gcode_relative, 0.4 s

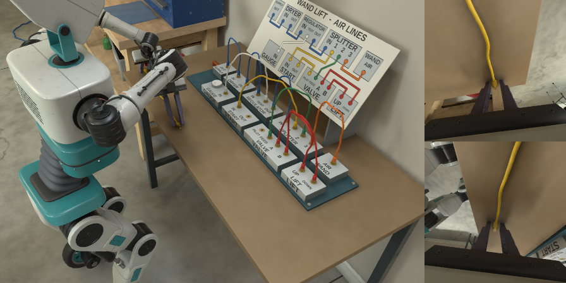R 420 -32 817, -17 -55 -82, 96 -29 0, 27. L 542 391 817, 16 55 -82, -96 28 1, 27. Base. Camera -255 -1030 1783, 49 57 -67, 76 -65 0

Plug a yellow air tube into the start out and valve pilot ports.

T1 G91 G1 X-0.2 Y0.0 Z-0.4 A0.0 B0.0 C0.0 S0.0
T2 G91 G1 X0.1 Y0.1 Z-1.1 A0.0 B0.0 C0.0 S0.0
